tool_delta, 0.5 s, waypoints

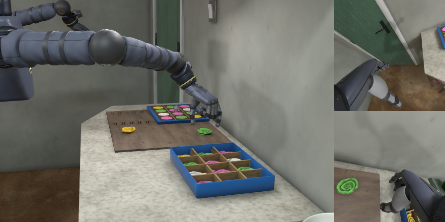R 126 353 1262, -1 100 5, 96 3 -30, 44, tips 15 7 125, 15 88 125, 6 44 74, -10 40 66, -22 39 60. L -390 171 1908, 0 100 0, -68 0 -73, 96, tips 15 12 123, 21 -106 124, 4 -106 125, -13 -107 122, -28 -104 102. Base. Camera 436, 0 24 97, 100 0 0

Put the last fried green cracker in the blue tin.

R612475524497495502499t500500500i500500500m500500499r500500500l500500500 L500500500
